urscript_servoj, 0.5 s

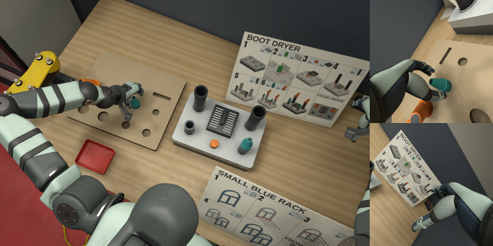R joints 162 17 -10 89 -7 -37 -25, 563 -317 374, 0 0 -100, 98 22 0, 81, tips 13 -10 103, 18 89 104, 3 90 105, -11 90 102. L joints 135 71 22 119 29 20 -62, 461 333 80, 1 0 -100, -99 12 -1, 54, tips 13 -6 105, 20 -72 105, 6 -73 105, -8 -34 55. Torso joints 713. Base. Camera 106 -39 1124, 32 15 -94, 44 -90 1
servoj([2.8218, 0.2926, -0.1677, 1.5547, -0.1207, -0.6378, -0.4410]) # right
rq_move(0) # right
set_thumb([0.013, -0.010, 0.103]) # right
set_index([0.018, 0.089, 0.104]) # right
set_middle([0.003, 0.090, 0.105]) # right
set_ring([-0.011, 0.090, 0.102]) # right
servoj([2.3482, 1.2346, 0.3896, 2.0850, 0.5135, 0.3414, -1.0885]) # left
rq_move(83) # left
set_thumb([0.013, -0.006, 0.105]) # left
set_index([0.020, -0.072, 0.105]) # left
set_middle([0.006, -0.073, 0.105]) # left
set_ring([-0.008, -0.034, 0.055]) # left
set_torso([0.713])
set_base([0.000, 0.000, 0.0000])

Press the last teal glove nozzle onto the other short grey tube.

servoj([2.8227, 0.2928, -0.1681, 1.5558, -0.1208, -0.6376, -0.4413]) # right
servoj([2.2554, 1.2126, 0.3841, 2.0573, 0.4150, 0.3675, -1.1200]) # left
rq_move(193) # left
set_thumb([0.013, -0.025, 0.105]) # left
set_index([0.020, -0.057, 0.105]) # left
set_middle([0.006, -0.058, 0.105]) # left
set_base([0.000, 0.000, 0.0001])
